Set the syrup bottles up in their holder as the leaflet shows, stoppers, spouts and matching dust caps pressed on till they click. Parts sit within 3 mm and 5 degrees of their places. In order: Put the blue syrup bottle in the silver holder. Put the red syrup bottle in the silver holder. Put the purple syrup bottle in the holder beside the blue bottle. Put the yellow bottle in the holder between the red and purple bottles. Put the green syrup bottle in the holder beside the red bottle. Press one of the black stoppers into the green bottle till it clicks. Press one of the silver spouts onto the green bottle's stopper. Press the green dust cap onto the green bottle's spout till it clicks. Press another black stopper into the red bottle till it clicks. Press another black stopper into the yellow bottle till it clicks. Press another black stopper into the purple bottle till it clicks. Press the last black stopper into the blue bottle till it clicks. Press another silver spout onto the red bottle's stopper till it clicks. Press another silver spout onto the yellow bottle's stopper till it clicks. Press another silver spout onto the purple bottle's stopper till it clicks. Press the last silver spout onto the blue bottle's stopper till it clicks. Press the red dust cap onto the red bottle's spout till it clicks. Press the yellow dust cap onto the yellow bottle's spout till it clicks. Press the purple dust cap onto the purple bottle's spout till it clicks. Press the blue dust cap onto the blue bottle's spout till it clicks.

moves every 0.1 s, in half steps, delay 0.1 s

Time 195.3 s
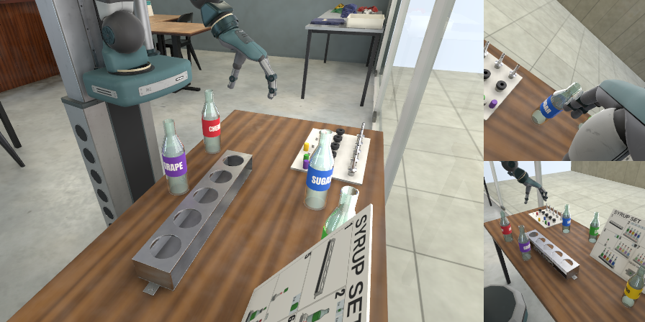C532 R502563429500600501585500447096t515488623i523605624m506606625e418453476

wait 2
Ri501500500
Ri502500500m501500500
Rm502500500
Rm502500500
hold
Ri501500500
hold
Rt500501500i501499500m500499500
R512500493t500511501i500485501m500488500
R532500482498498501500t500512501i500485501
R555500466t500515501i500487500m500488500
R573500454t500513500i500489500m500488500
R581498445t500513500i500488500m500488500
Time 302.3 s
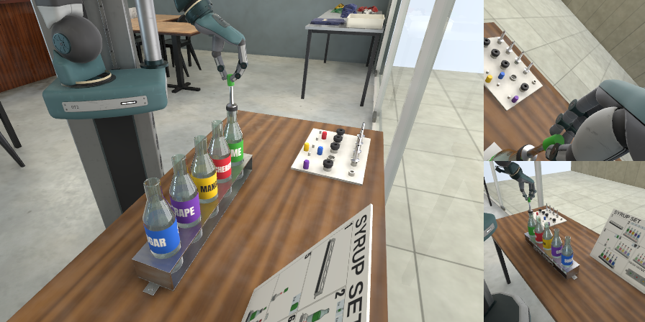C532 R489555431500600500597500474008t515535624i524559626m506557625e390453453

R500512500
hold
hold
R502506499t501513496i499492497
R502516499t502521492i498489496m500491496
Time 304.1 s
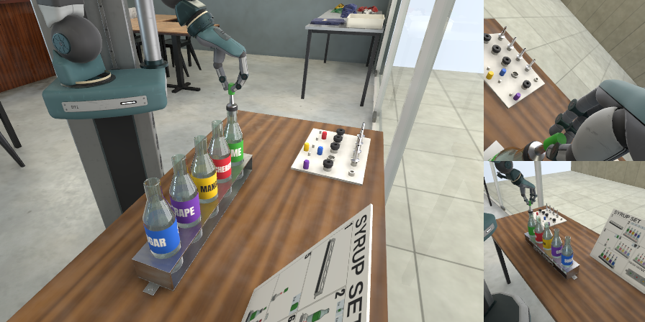C532 R490561430501600500597499474007t515535624i524558625m506556625e395453452

R500500500t500505499m500498499
R500498500t500504499i499498499
R500496500m500499500
Rt501504499i500499500
Rt501503499
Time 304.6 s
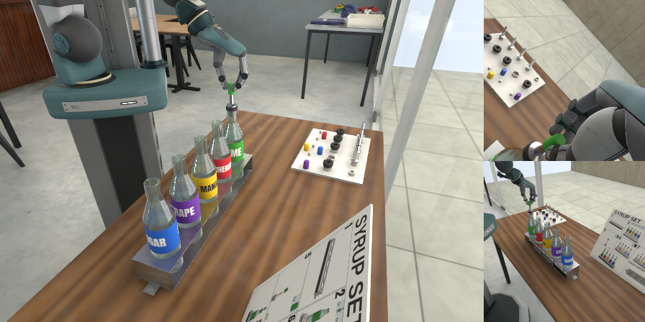C532 R489561430500600500597500474009t515534625i524558625m506557625e394453452

hold
hold
Rt500501500i499499500m500499500
R500492500t500501500i499500500m499500500
R500470500t500498500i500502500m500502500
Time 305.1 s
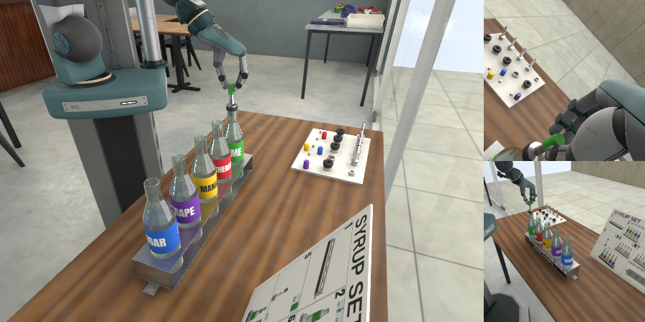C532 R490560430500600500597500474010t515534625i524559626m506557626e394453452

R506448501t500496500i500504500m500505500
R534448504500496500500t500490500i500510500m501511500
R565468505500494500500t500488500i500513500m500514500
R588510507501492502500
R593544506500494500500m500506500
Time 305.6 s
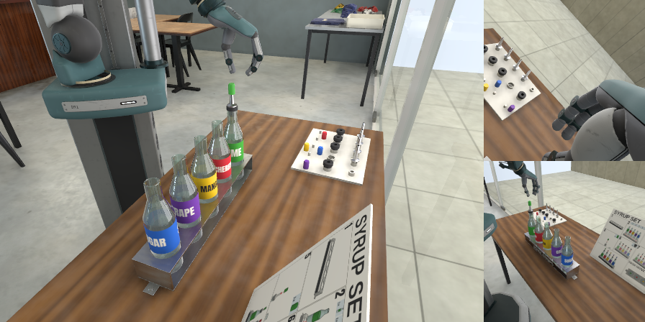C532 R499551431500600500597500477031t515524625i524570626m506569626e394453452

R588566507500494500500
R585576509499494498500
R582580508501494497500
R579580508501496497500
R579580508501496497500
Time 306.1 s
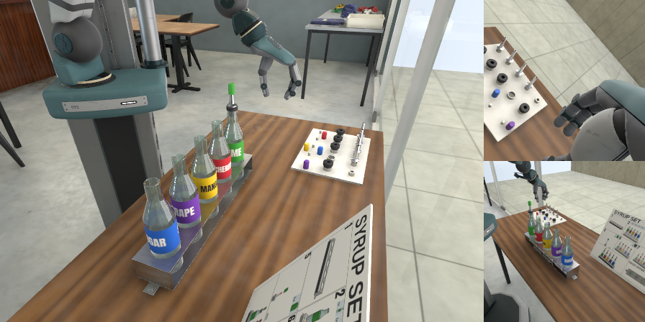C532 R521568433499600500598501482038t515521625i524574626m506573626e422459447

R579578508501496497500
R579580508501496497500
R579580508
R579582508499496498500
R576582507499496498500
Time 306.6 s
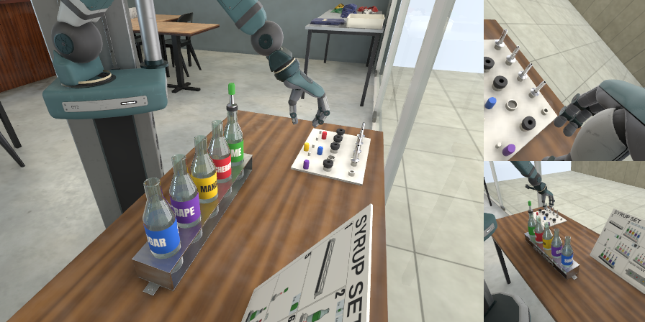C532 R542589434499600500599501485038t515521625i524574626m506573626e447474444

R575582506
R571578506501498497500
R557568506
R538554504
R518530502
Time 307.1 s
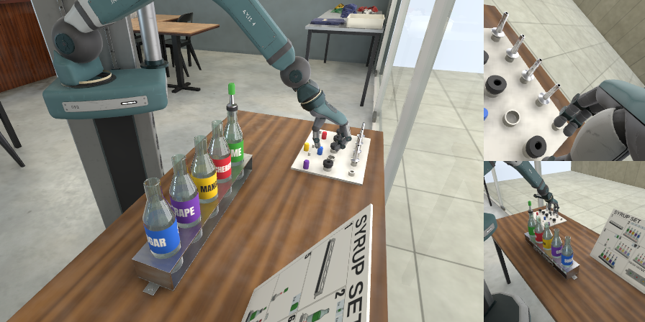C532 R559608436499600500599501488038t515521625i524574626m506573626e464495444

R506510501
hold
hold
R499526498t500501500i500498500m500499500
R499548498
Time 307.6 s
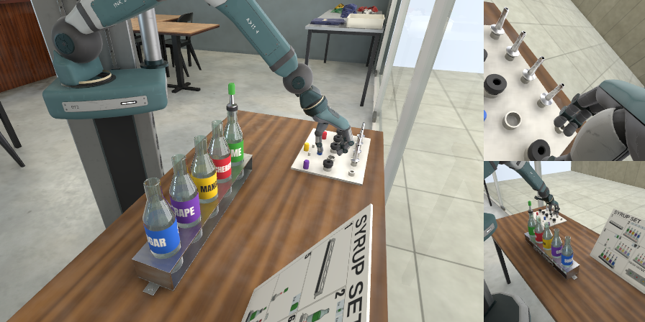C532 R560611436500600500599500488038t515521625i524574626m506573626e466499444

R499554498
R500540500
R498522501
R500508500
hold
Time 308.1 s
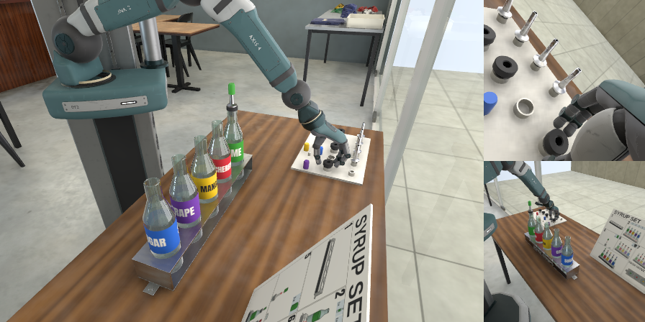C532 R560621436500600500599500488036t515521625i524572626m506572626e469506443

hold
Rt500505500i500493500m500495500
hold
Rt500505500i500493500m500494500
Rt500505500i499497499m500495500
Rt500501500i499496499m500499500
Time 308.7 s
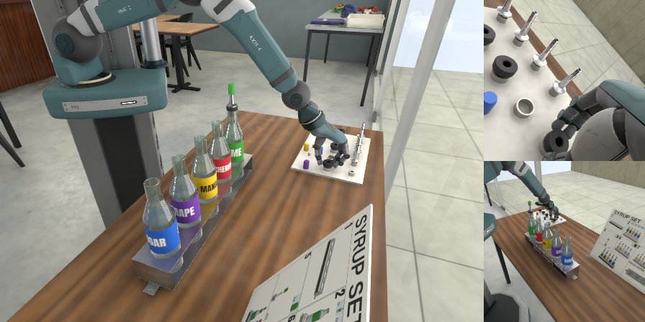C532 R560621436500600500599500488026t515526625i524566626m506567626e469506443

Rt501508498i499493498m500496498
Rt501515496i499490498m500493497
Rt501514496
R497494499t501514496i498490497m500493497
R494472499t501513497m500493498
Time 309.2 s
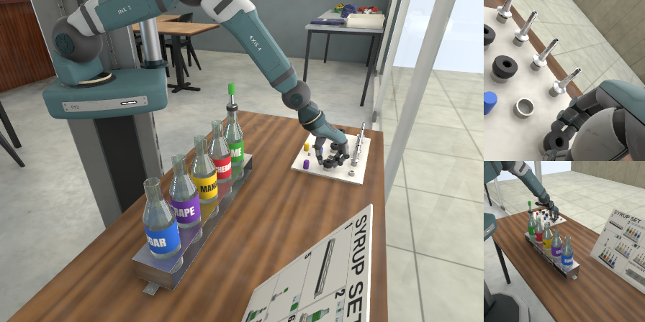C532 R560621436500600500599500488022t515528624i525564626m506566625e469506443

R488446496t501512497
R463424488500502500500i498491498
R439418480500504500500i499492498m500495498
R423418474500506500500t501510497i499493498m500496498
R416424471501508502500
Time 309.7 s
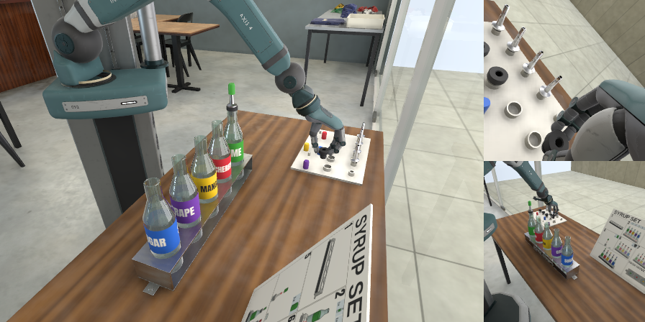C532 R554607434501600500599499486022t515528624i524564626m506565625e462493443

R412430472501508502500
R409432471499508503500t501512497
R408434469499508503500t501515496i498492498m500494498
R408434469501510502500t502517496
R407434468501512502500i498491498
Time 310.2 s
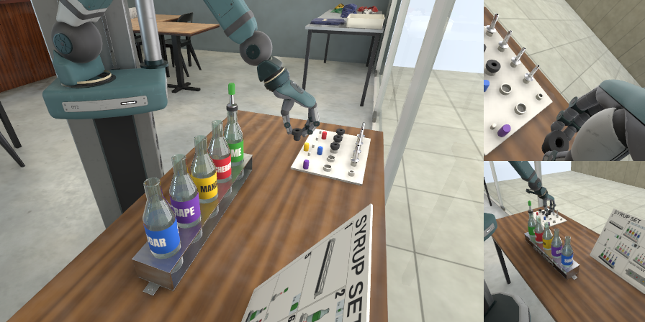C532 R531589427501600500598499479022t515527624i524563626m506565625e443472442

R407434468501512502500
R407436468499512503500t501514496
R406438466499512503500t501512496i499492497m500494498
R406440466499514503500t501510497m500495498
R403444465499516503500t501510498i499494498m500496499
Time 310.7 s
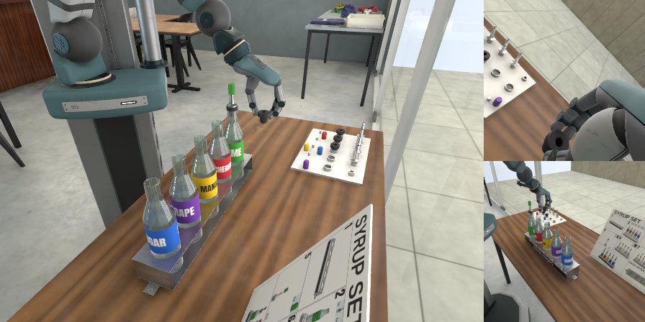C532 R507573419501600500595499469022t515528624i524564626m506565625e419458444

R399452463500516500500t501512497i499493498
R400468465498518501500t502516496i498492498m500494498
R424500471499514503500t502515496
R454526480499510503500
R480526487t502513497
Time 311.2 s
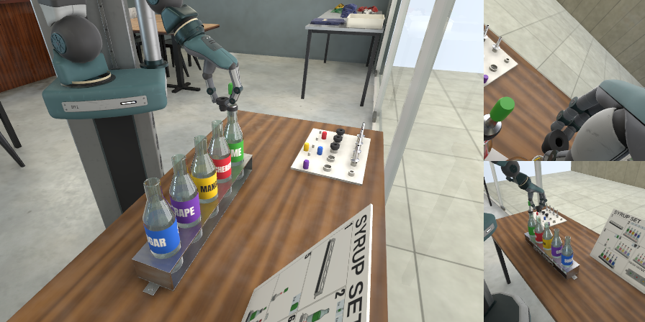C532 R484563412501600500590499456022t515528624i524564626m506565625e397453450

Rt501508498i499494498m500496498
Rm500496499
Rm500497499
Rt501510498
hold
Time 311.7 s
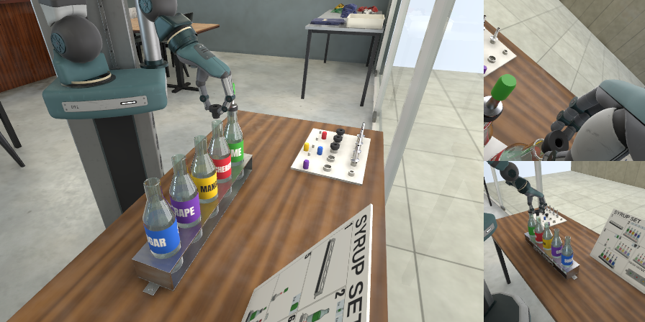C532 R481567411500600500589500455022t515527624i524564626m507565625e397453449

R500502500t501511498m500496499
R502508499
R503514498
R502516499t501510498
R500516500t501509498
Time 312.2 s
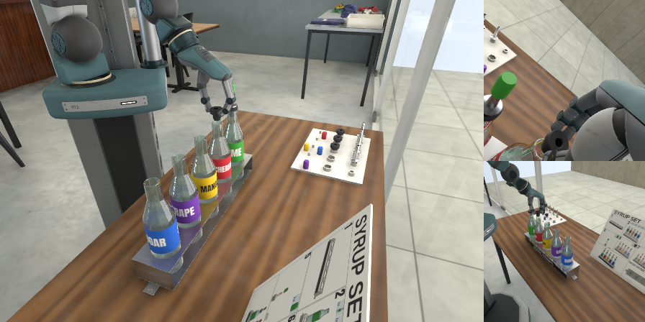C532 R482568410500600500589500455022t515527625i524564626m507565626e399453448

R500518500t501508498i499495499m500497499
R500520500
R501518502t501507498
R501514502
R500508500500500500500
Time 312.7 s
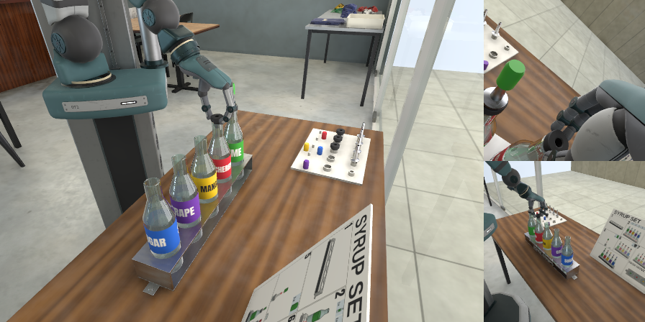C532 R482573410500600500589500455023t515527624i524564626m507565626e403454446

Rt501508498
Rt501509498
Rt501510498i499494499m499496499
Rt501505499i499497499m500498499
Rt500499500i500500499m501500500
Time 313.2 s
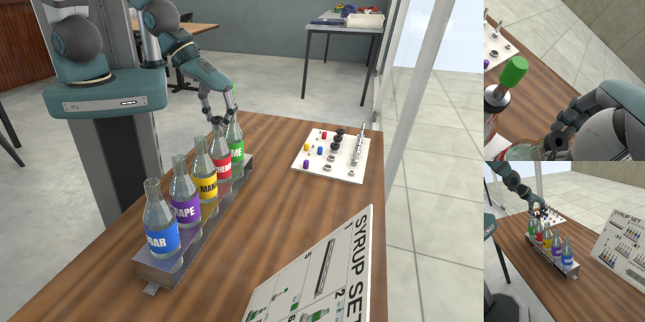C532 R482574410500600500589500455022t515527624i525564626m506565626e404454446

R500502500t500497500i500502500m501502500
Rt500496500i500504500m500505500
Rt500497500i500504500
Rt500499500i500505500
hold
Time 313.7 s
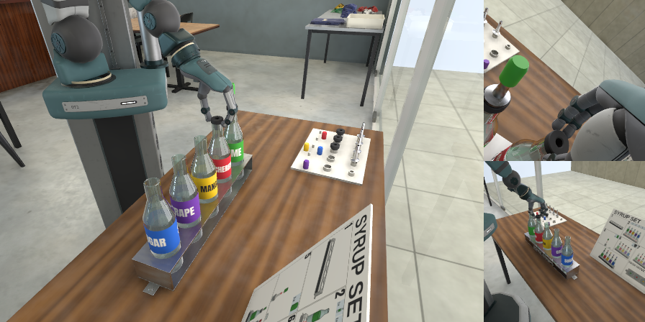C532 R482574410500600500589500455031t515523624i525568626m507570626e404454446

Ri499502500
R500498500i499500500
R500496500
R500490500
R500478500
R500476500
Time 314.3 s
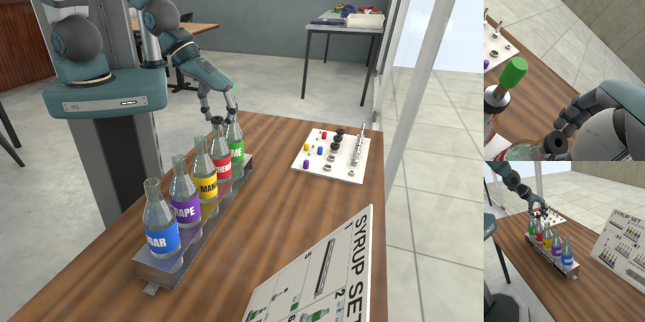C532 R482573410500600500589500455032t515523624i524570626m506570626e403454446

hold
hold
hold
R500496500t500512500i500487500m500487500
R500494500
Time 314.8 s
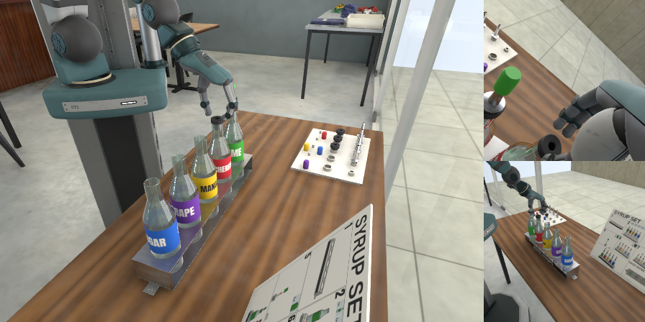C532 R482570410500600500589500455032t515523624i524570626m506570626e401453447

Rt500511500i500492499m500492499
R500500500t500504500i500496499m500496499
R500502500t500500499i500498499m500498499
R500504500t500505498i499495499m500495499
R500506500t500503499i500499500m500499500
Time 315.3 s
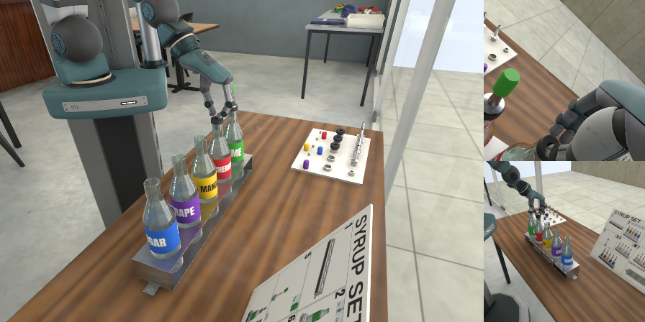C532 R482570410500600500589500455008t515535624i524558625m507558625e401453448

R500508500t501509498i499497499m500497499
R500514500t501513496i499495498m499496498
R497522499t500498500i500501500m499500500
R496526501t499494503i501504502m500503502
R496528501t499492503i501505502
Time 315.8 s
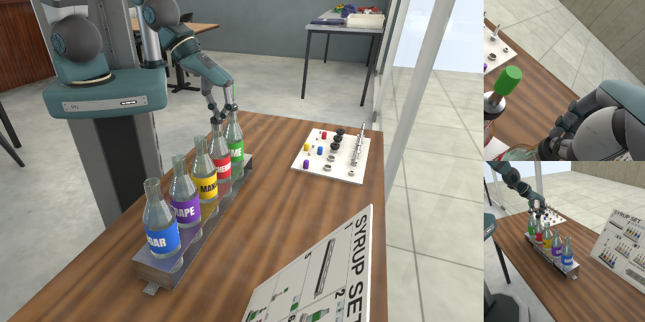C532 R483572410501600499589499455000t516544622i523554624m506553623e402453447

Ri501506502m501504502
R494524502t501498500i501503501m500502501
R494504502t501500500i500502501m500501501
R494486502t501499500m500502501
R496484501
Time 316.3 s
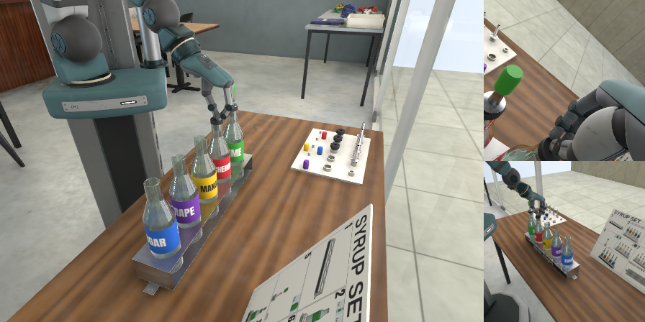C532 R483572410501600500589499455000t515542622i523553623m506554623e402454447

Rt500494502i501503501m500503501
R499496498
hold
R503496501t500492501i500507501m500507501
R514480503500498500500t500483500i500516500m500516500
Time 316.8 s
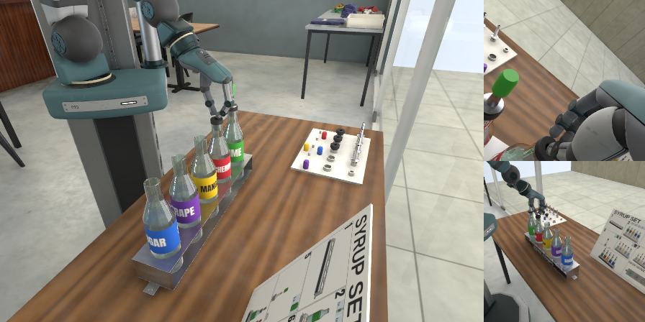C532 R482569410500600500589500455005t515537624i524557625m506557625e400453448

R532466505500496500500i500515500
R561482510500490500500
R591512515500486500500
R605536525500484500500
R604544535500484500500
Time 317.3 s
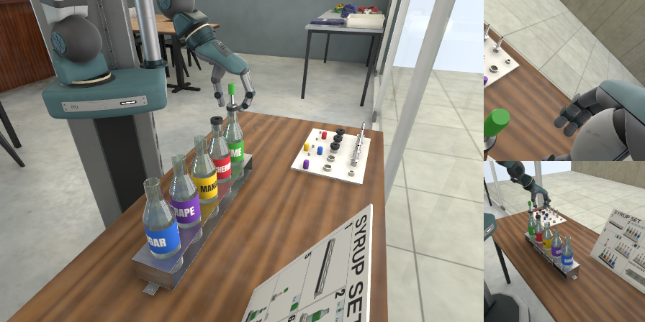C532 R494566412500600500592500460037t515521624i524573625m506573625e406454446

R596546545500484500500
R593546551501484497500
R594548556501484497500
R592548560501484497500
R588546562499484498500
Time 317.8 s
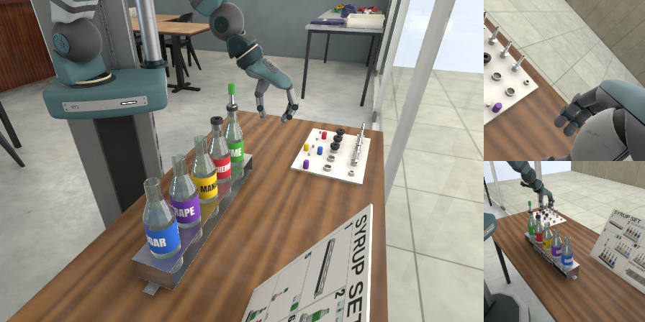C532 R519578422499600500597501474038t515520624i524573625m506573625e430463442

R586546566499484498500
R585546568501484497500
R585548568501486497500
R585548568501486497500
R583546568502488499500
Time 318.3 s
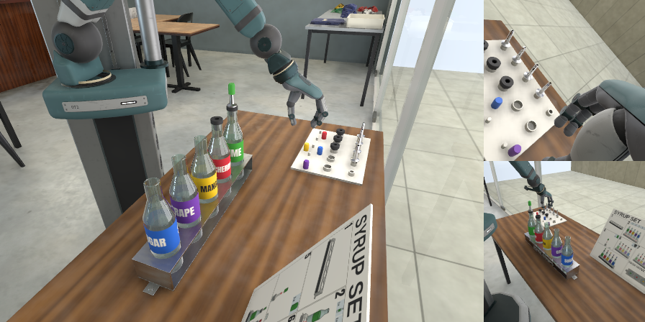C532 R541590438499600500599501488038t515520624i524573625m506573625e449476446

R583546568502488499500
R582548566501488497500
R582552566501488497500
R578552561501490497500
R561546549501492497500
